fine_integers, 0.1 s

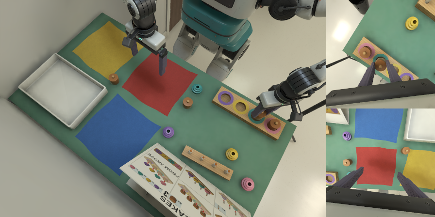R 438 -39 939, 0 0 -100, 0 -100 0, 128. L 286 413 840, 0 0 -100, 77 -64 0, 40. Base. Camera 749 289 1590, -28 -23 -93, -64 77 0
43821,-3932,93920,-31415,-3,3,12800,28573,41307,84017,-28433,-13288,31,3991,0,0,0

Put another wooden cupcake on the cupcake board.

43823,-3928,93923,-31415,-5,2,12800,28572,41312,83927,-28441,-13275,4,3201,-6,0,0
